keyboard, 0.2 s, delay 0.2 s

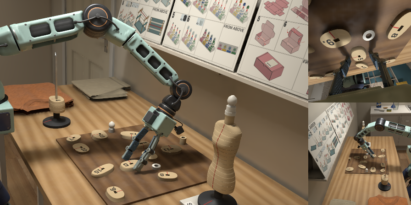R -26 600 1119, -50 81 -30, 51 0 -86, 68. Base. Camera 634, 2 33 94, 100 -7 0

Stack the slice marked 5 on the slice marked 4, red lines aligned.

> x22
